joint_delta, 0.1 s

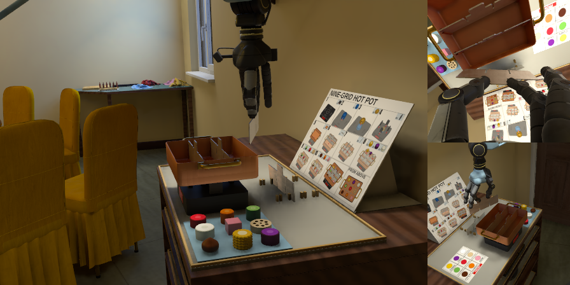R joints 40 60 65 86 -56 69 -20, 819 -40 257, 2 2 -100, 61 79 3, 34, tips 0 -30 175, 30 95 176, 0 27 177, -30 95 176. Torso joints 587. Camera 254 -1009 424, 40 89 -23, 90 -42 -4

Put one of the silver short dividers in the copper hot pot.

R517470492547514474630486t500513496i500500500m500479493r500500500
